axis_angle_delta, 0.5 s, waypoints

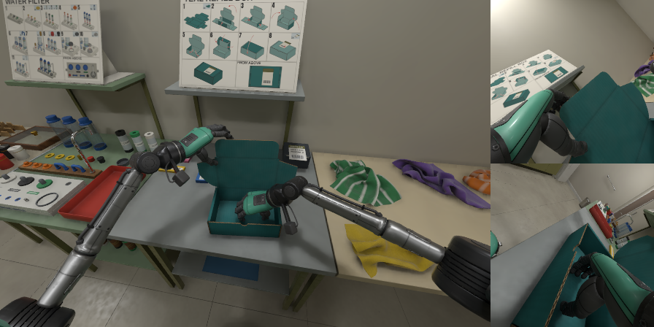R 459 5 17, 22 3 -97, -4 100 2, 58, tips 12 9 124, 20 81 124, 4 83 125, -13 84 121, -27 85 109. L 551 112 240, 54 -44 -71, -54 46 -70, 75, tips 15 -2 124, 21 -92 126, 4 -92 125, -13 -92 122, -27 -90 109. Base. Head 4 38. Camera 98 6 561, 77 6 -63, 7 -100 0

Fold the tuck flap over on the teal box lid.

right position: -0.1 -0.2 -1.4; rotation: -0.80 0.56 0.18 0.9; gripper: 5.6; thumb: 0.2 0.3 0.1; index: 0.1 0.2 0.1; middle: 0.0 0.0 0.0; ring: 0.0 0.0 0.0; little: 0.0 0.0 0.0
left position: -0.1 -0.4 -0.2; rotation: 0.00 0.02 -1.00 11.2; gripper: 7.5; thumb: -0.1 0.0 0.1; index: 0.0 0.0 0.0; middle: 0.0 0.0 0.0; ring: 0.0 0.0 0.0; little: -0.1 -0.3 -0.1
base: 0.0 0.0 0.0
